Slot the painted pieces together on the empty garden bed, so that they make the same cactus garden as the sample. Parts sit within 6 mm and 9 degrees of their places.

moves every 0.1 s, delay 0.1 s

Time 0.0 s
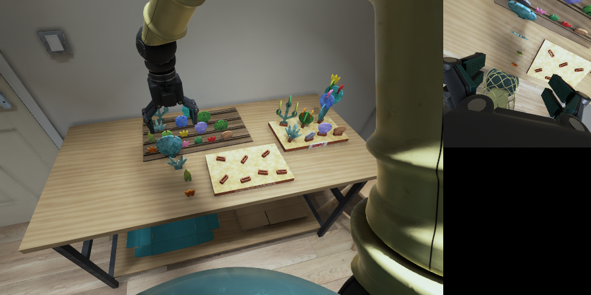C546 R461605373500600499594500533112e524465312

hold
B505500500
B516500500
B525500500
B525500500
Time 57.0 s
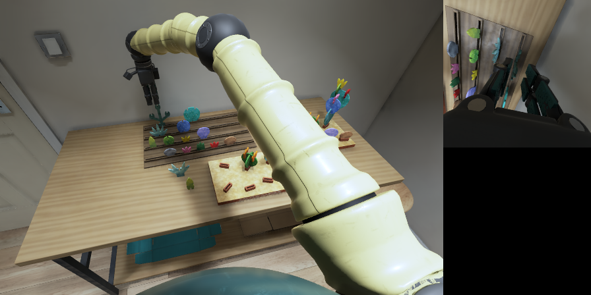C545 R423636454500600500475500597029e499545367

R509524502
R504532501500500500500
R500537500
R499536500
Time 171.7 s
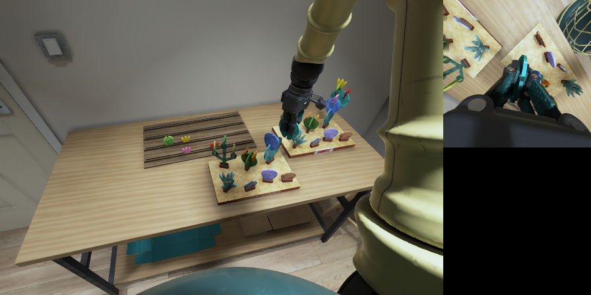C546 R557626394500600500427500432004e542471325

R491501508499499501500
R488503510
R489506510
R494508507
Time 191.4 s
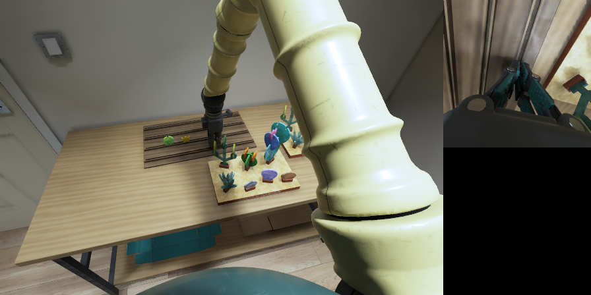C546 R490665417500600500525500403004e515507355

hold
R500496500
R500492500
R501485499
R505479498500499500500
R514473496500497500500e519479490
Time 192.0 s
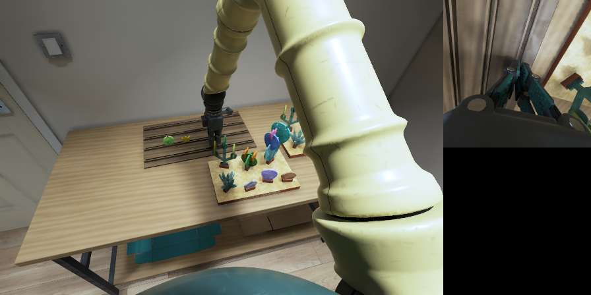C546 R490660416500600500525500403004e517503352

R523467495500495500500
R532464492499494500500
R537463490499493500500
R541463490500491500500
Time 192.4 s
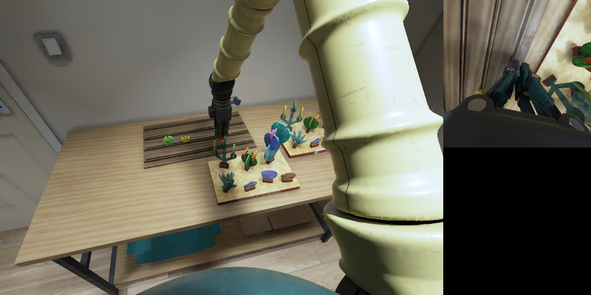C546 R501646414499600500533500405004e531490345

R544464490500490499500
R543467489499491499500e543477479
R539470490499491499500
R539470491499491500500
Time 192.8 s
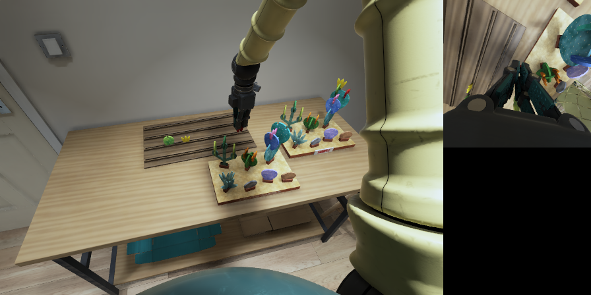C546 R522629409499600500547501412004e549479336

R539469490499491500500
R542468489500491499500
R544468489500491499500
R544469490499491499500e542488472
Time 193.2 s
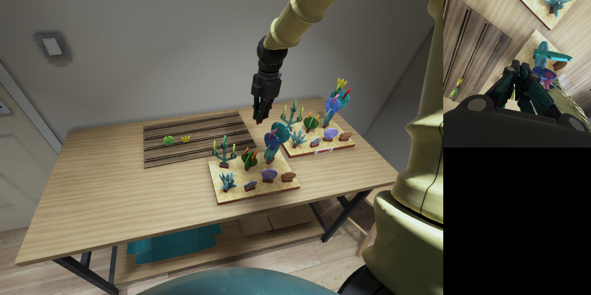C546 R540615404499600500559501419004e567472323

R543474490499492499500
R539485491500494500500
R533495492500495499500
R521505495499497499500
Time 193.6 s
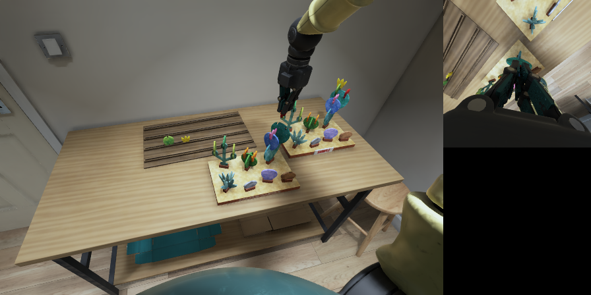C545 R555608401498600500566501425004e582470314

R511511498499498499500
R504511499
R501506499
R500502499
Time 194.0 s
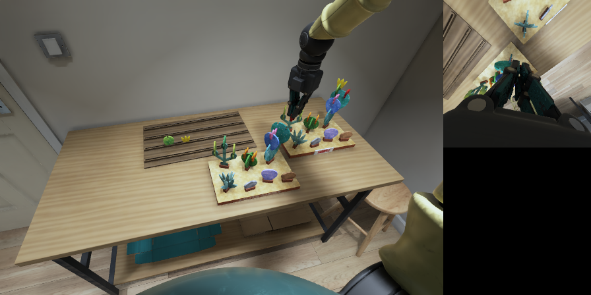C546 R560612399500600499568500427004e583471315

hold
hold
hold
hold
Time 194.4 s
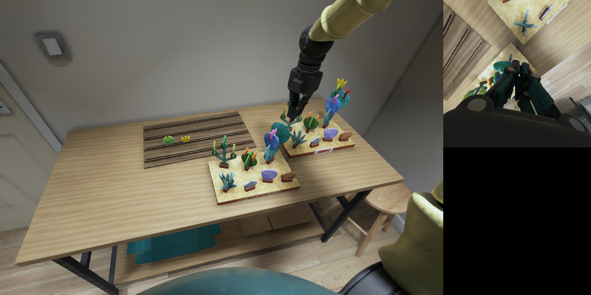C546 R560612399500600499568500427004e583471316

hold
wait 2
R494500495e501499497
R488501491501499500500e498497496
R487504490e494497499
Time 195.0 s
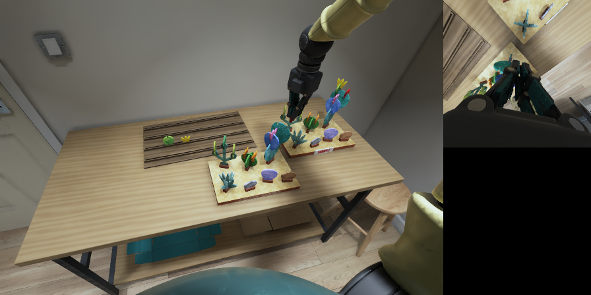C546 R559612398499600499568500427004e582470315

R489508492e494499503
R494511495e496502506
R498511499e498504507
R500510500e499505507
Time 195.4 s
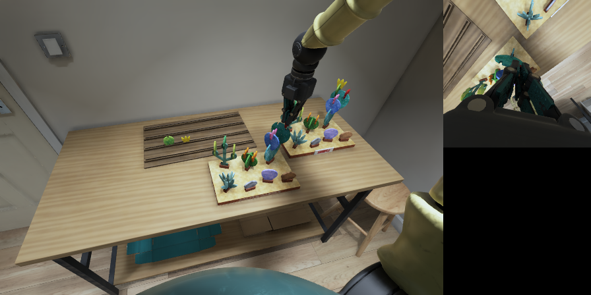C546 R555616395500600500569500427004e580471317

R500508500e499504505
Re500502503
hold
hold
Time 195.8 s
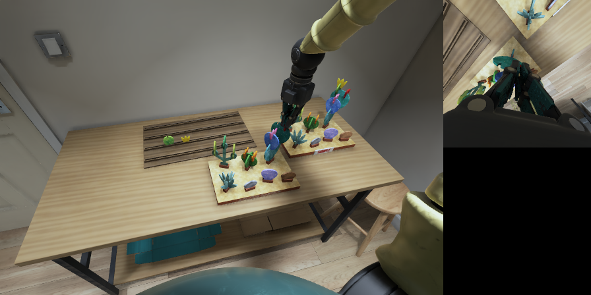C546 R555619396500600500569500428004e580472319

hold
hold
R499503499
R500505499
R500504500
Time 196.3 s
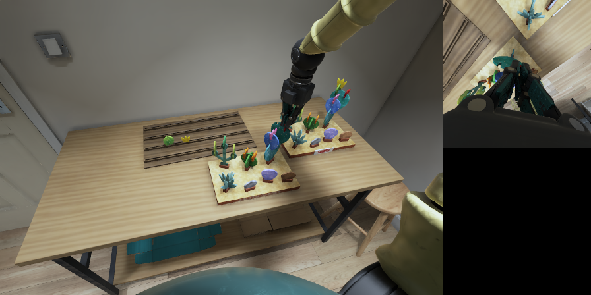C546 R555620395500600500569500428004e580472319

hold
hold
hold
hold
R499500500500500500512
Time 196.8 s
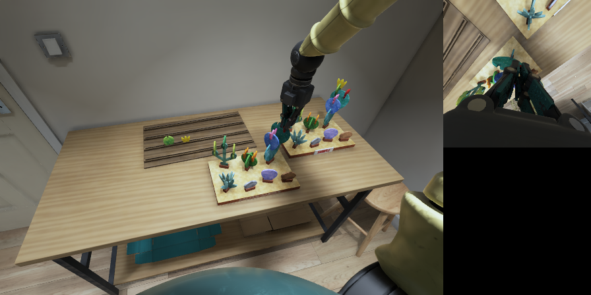C546 R555621395500600500569500428004e580473320

hold
hold
R500499499
hold
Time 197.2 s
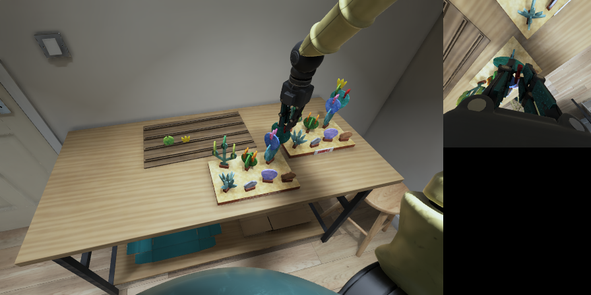C546 R555621395499600500569500427018e580473320

hold
hold
R500496500
R499491500
R495485501
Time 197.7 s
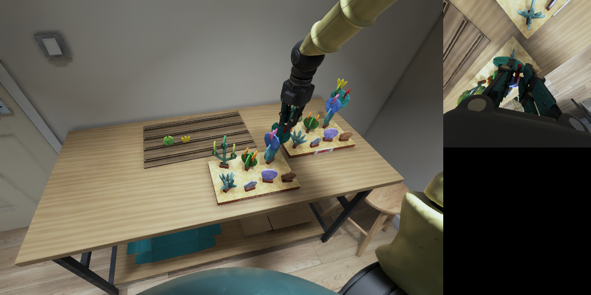C546 R555619395499600500569500427018e580472318

R488484502
R471492506500502500500
R454503511500505500506
R445512514500506500500
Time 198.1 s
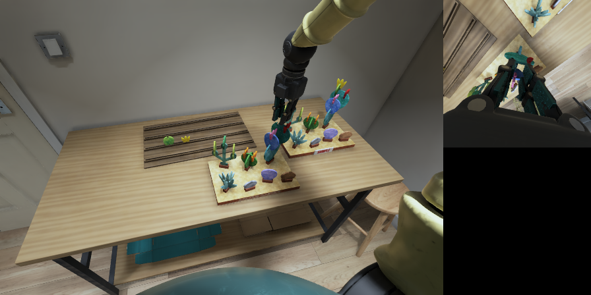C546 R540616399500600500565500424022e571470320

R444516513500506500510e459510524
R447516511500506501500
R450516511500507501500
R450517512500507501500
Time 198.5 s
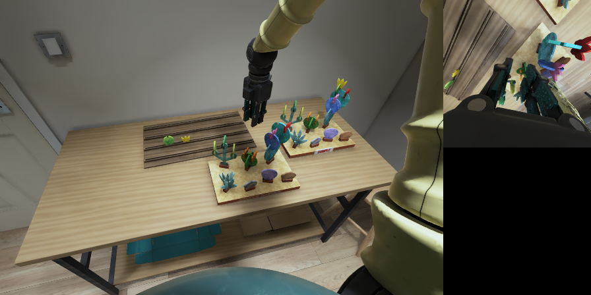C546 R520623404500600499559500419028e551475330

R448518512500507500500
R449518511501508500500
R449517511501508501503e461517515
R450517511501507501500e464519515
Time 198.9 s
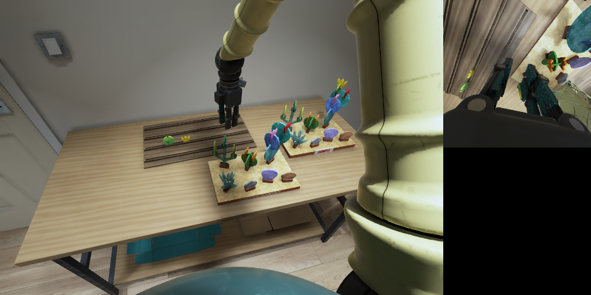C546 R498631409500600499549499413029e532482338

R450517512500507501500
R450517512500508501500
R450517511501507500500
R450517511501507500500
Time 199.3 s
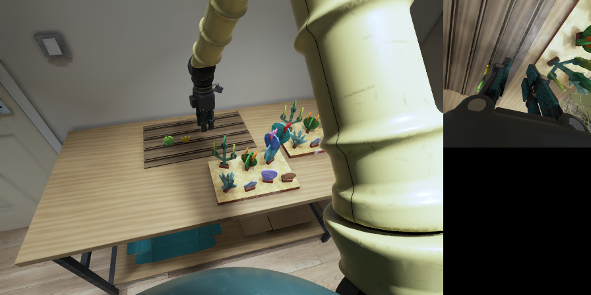C546 R473639415500600499538499408031e514492342

R448518512501507501500e463527508
R449519512501506501500e466528508
R452518512501506500500e467528507
R457516510500505500500e470527505
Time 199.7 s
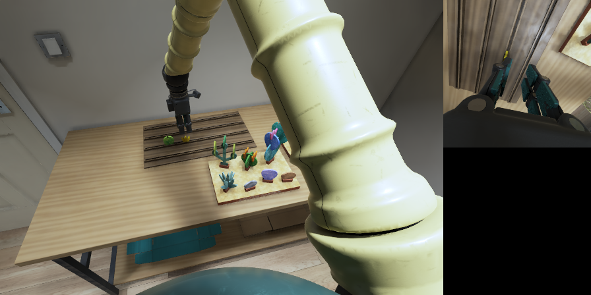C546 R451647420500600499529499404031e498504346

R463516508500504501500
R474514506501503501500
R483511504
R491506502
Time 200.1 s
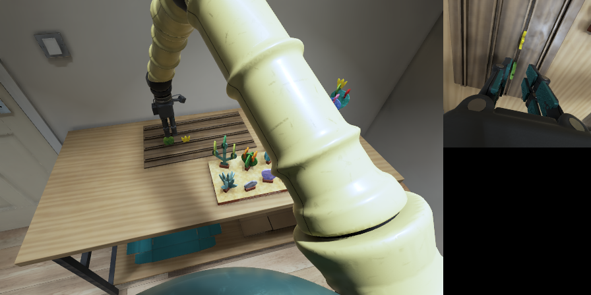C546 R441653422500600499526499403031e489513347

R497503501
R500501501
hold
hold
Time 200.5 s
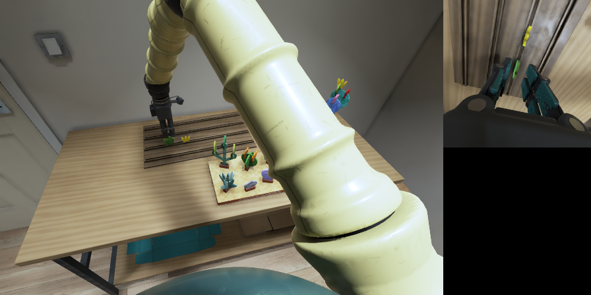C546 R441654422500600500526500403031e488514348

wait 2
R496506499500501500500
R493514498
R495520498
R498521499
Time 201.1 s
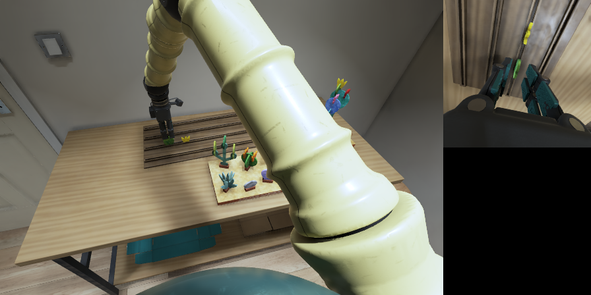C546 R439658422500600500525500403031e486518349

R500517499
R500510500
hold
R500501500
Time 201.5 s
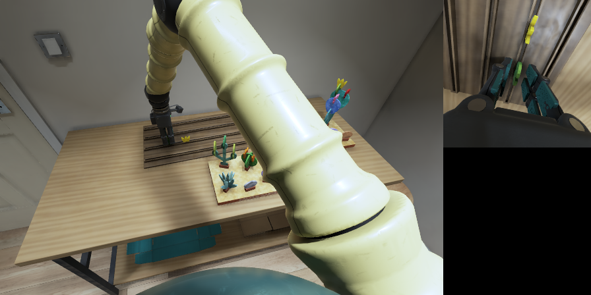C546 R439664422500600500525500403031e485522350

R500500500500500500469
hold
hold
hold
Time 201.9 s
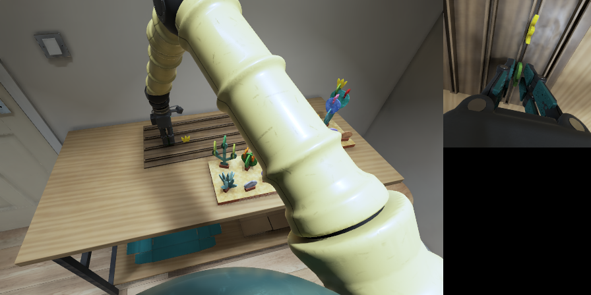C546 R439664422500600500525500403004e485522350

hold
hold
R500496500
R500492499
R502486499
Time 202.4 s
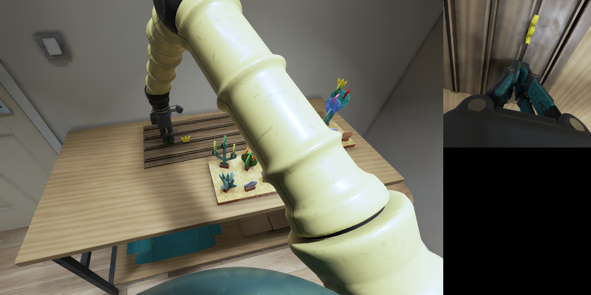C546 R439663422500600500525500403004e485520349

R506481499
R517476498500498500500e517478497
R529474496500496500500
R539473495500496500500
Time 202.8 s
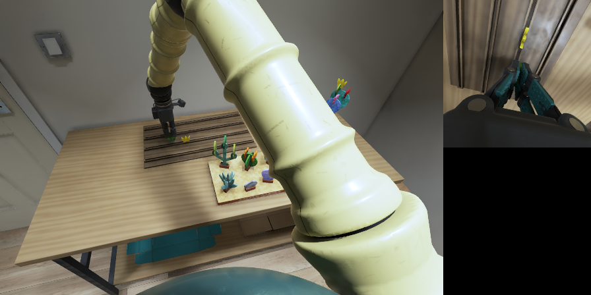C546 R448652421499600500529501404004e492511347

R545475493499495500500
R549477493499494499500
R552478494499493499500e540472496
R550480494499494499500e541475496
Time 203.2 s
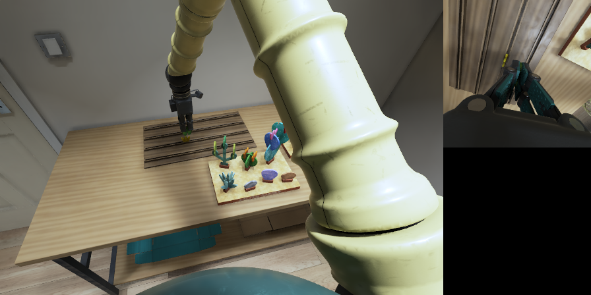C546 R470642418499600500537500407004e508498345

R547482494500494500500
R546482494500494500500
R546481493499493499500
R548481493499493499500
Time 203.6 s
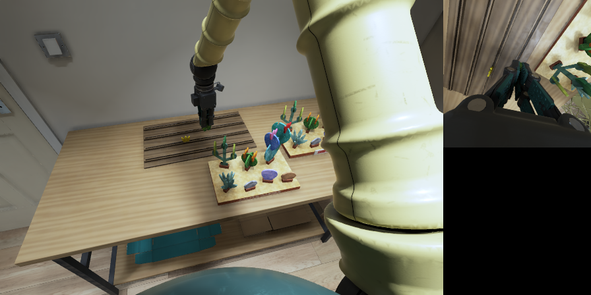C546 R487634415499600500545501411004e525488342

R549482494500493499500
R548481494500493499500e541484489
R548481494499494499500
R547481494499494500500
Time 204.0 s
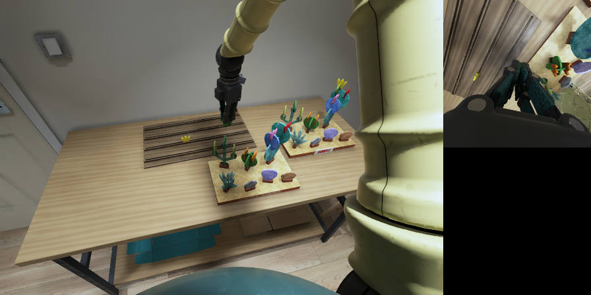C546 R508626412499600500554500416004e543481337

R547482494500494500500
R549481493500493499500
R550481493499494499500e541489482
R549481494500494499500e542491482
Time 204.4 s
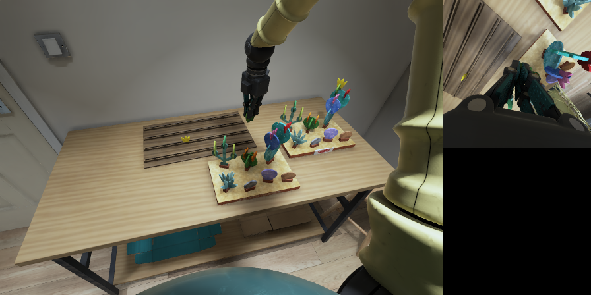C546 R533617409499600500563501422004e561475330

R547483494500495499500
R542486495500496499500
R535489495499497499500
R527493496499498499500
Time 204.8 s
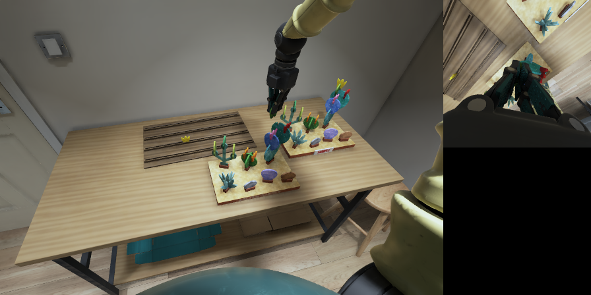C546 R550612407499600500567500426004e576473322

R519497498500498499500
R510500499
R504501499500500500500
hold
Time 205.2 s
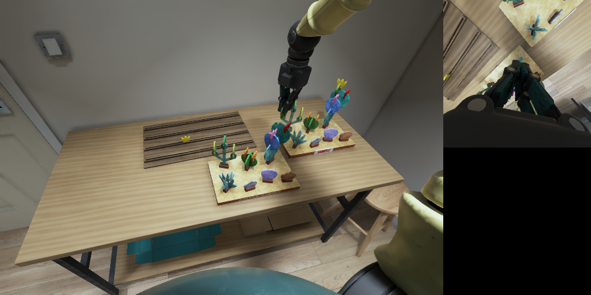C546 R554612406499600500568500427004e579473321

hold
hold
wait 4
R493500495
R488502490e495497497
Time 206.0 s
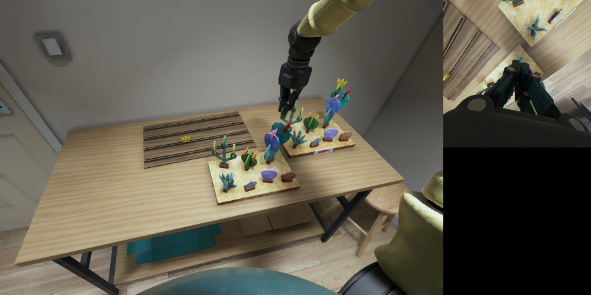C546 R553612405499600500568500427004e578473320

R487505490e495498499
R490509492
R495513496500499500500
R499513499
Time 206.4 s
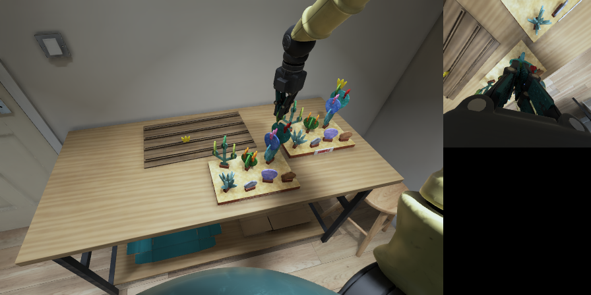C546 R549616402500600500569500427004e576473321

R500510500
R500507499
R499504499
hold
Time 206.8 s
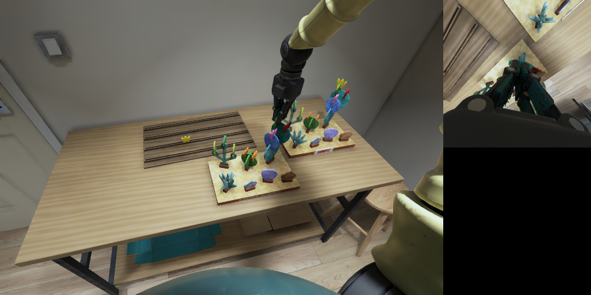C546 R549619402499600500569500427004e575474324

hold
hold
R500502500
R500505500
R500504500
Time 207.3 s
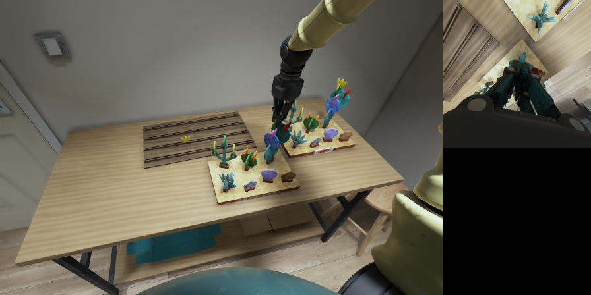C546 R549620402499600500569500427004e575474324

hold
hold
hold
hold
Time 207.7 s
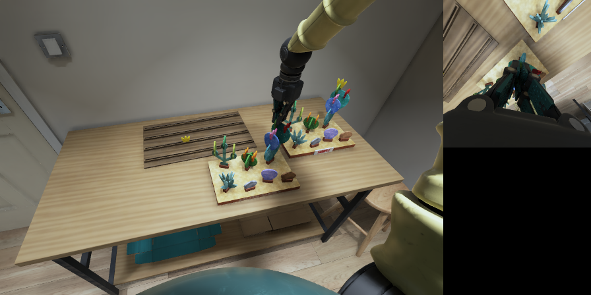C546 R549621402499600500569500427004e575475325

R499500500500500500512
hold
hold
hold
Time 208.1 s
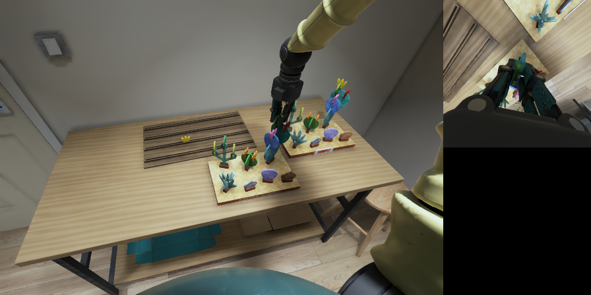C546 R549621402499600500569500427018e575475325

hold
hold
hold
hold
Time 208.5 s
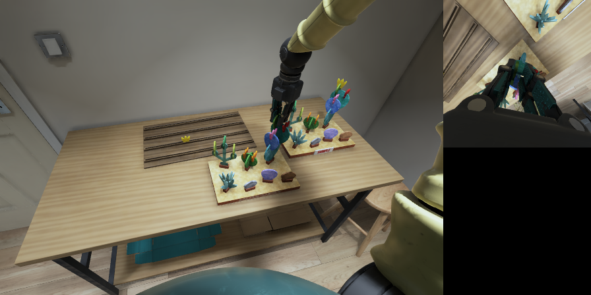C546 R549621402499600500569500427018e575475325

hold
hold
hold
hold
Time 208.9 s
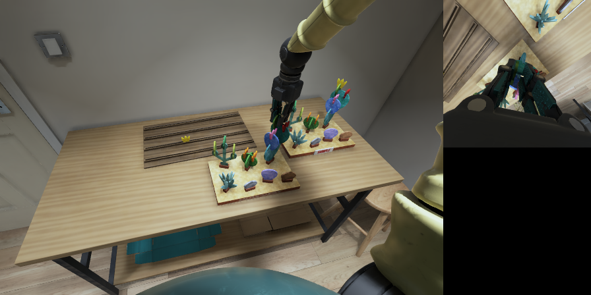C546 R549621402499600500569500427018e575475325

R500496500
R500490500
R499481499
R495476500500499500500e504492487
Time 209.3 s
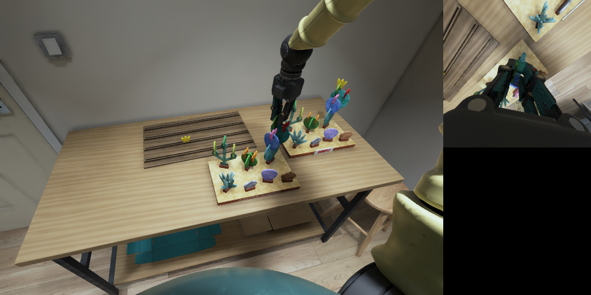C546 R549615402499600500569501428018e575473322

R485484503500494500500e501498496
R476496506500488500503e496504507
R471506508500484500503e494508514
R470510508500482500503e495510517
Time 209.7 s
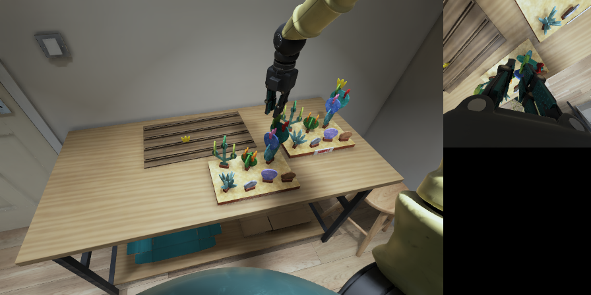C546 R538614405499600500582500442021e575473323

R472511506500481500500e496511517
R474510506501482500503e497511516
R476510505501482500500e498511515
R477510505500482500500e498512515
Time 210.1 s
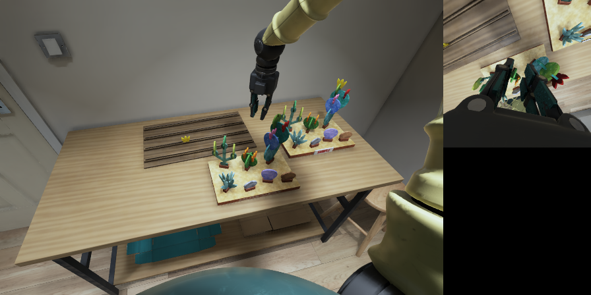C546 R527619407500600500594500467024e572478331

R477510506500481501503e497513515
R477511506500481501504e497513515
R479510504501482500500e498512514
R481509504501483500500e498511513
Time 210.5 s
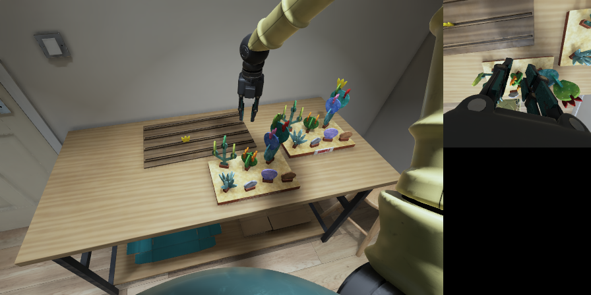C546 R519623410500600500600500492028e571484337

R481509504500484500500e497512513
R480509504500483500500
R481510505500482500503
R481509505500482500500
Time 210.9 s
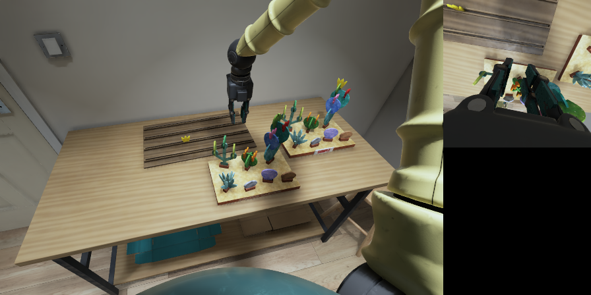C546 R509627412500600500598500521031e569489343

R481509504501483501500
R480509504501483501500
R481509504500482500500
R481509505500482500500
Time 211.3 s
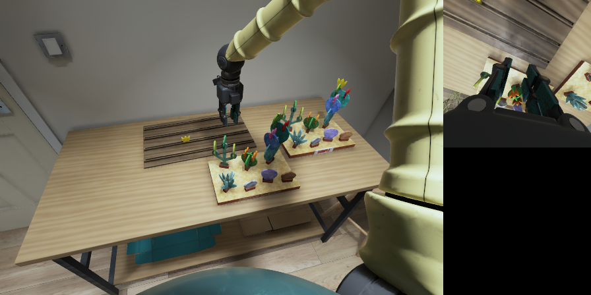C546 R502631414500600500590500544031e566495349

R481509504500482500500e497515513
R482509504500483500500e497515513
R481509505501483500500e495514512
R480509504501482500500e494514512
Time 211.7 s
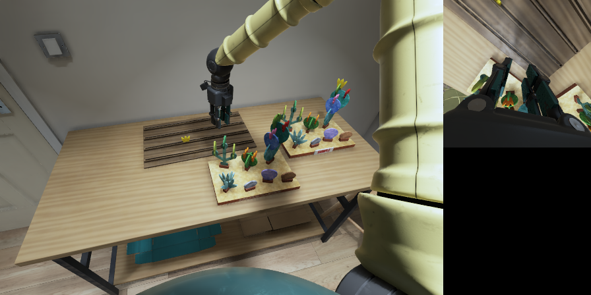C546 R494635416500600500575500566031e564501354

R481509504500482500500e493514511
R481509504500483501500e493514510
R481509504500483501500e493515510
R482508505500484500500e492514510
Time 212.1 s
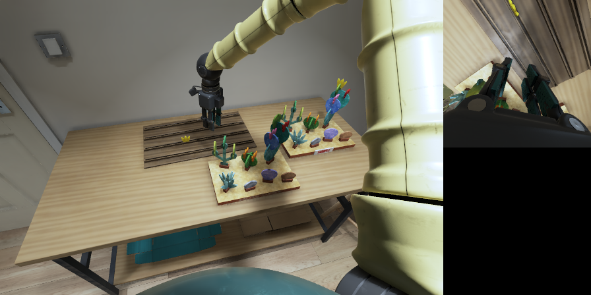C546 R486639418499600500554500584031e561508359

R480510504500483500500e490515511
R478511505501481500500e489517511
R478511505501481500500
R478511505500482500500
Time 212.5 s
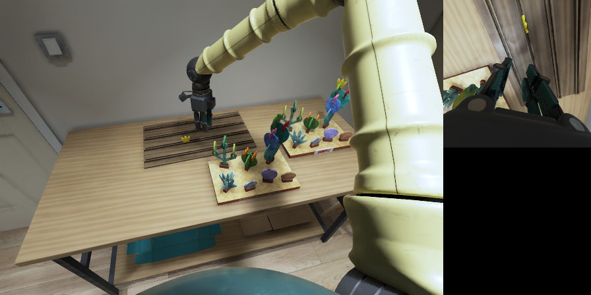C546 R476644420500600500529500596031e556515364

R478511505500482500500
R477512505501482500500
R476513505501483501500
R475513506500483501500
